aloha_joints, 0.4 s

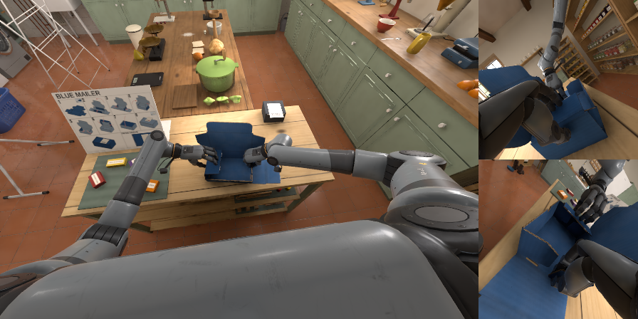R joints 34 55 -72 102 65 -29 -28, 491 -123 799, 13 -3 -99, 24 97 0, 0, tips 16 36 123, 24 48 124, 6 51 124, -13 53 120. L joints 17 23 -17 82 92 -79 -82, 494 77 858, -3 -48 -87, 6 87 -49, 47, tips 17 -15 124, 26 -79 125, 6 -79 125, -15 -78 121. Torso joints 753. Head -8 59. Camera 114 -9 1493, 51 -7 -85, -14 -99 0
[0.290, 0.401, -0.289, 1.438, 1.601, -1.378, -1.440, 0.49, 0.017, -0.015, 0.124, 0.026, -0.079, 0.125, 0.006, -0.079, 0.125, -0.015, -0.078, 0.121, 0.602, 0.968, -1.248, 1.781, 1.135, -0.508, -0.494, 0.00, 0.016, 0.036, 0.123, 0.024, 0.048, 0.124, 0.006, 0.051, 0.124, -0.013, 0.053, 0.120, 0.753, -0.140, 1.027]

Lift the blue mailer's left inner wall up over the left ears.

[0.312, 0.420, -0.385, 1.508, 1.449, -1.330, -1.313, 0.48, 0.017, -0.016, 0.123, 0.026, -0.079, 0.125, 0.006, -0.079, 0.124, -0.016, -0.078, 0.121, 0.600, 0.952, -1.258, 1.750, 1.147, -0.501, -0.512, 0.00, 0.023, 0.074, 0.102, 0.022, 0.026, 0.112, 0.006, 0.039, 0.117, -0.013, 0.049, 0.118, 0.753, -0.140, 1.027]
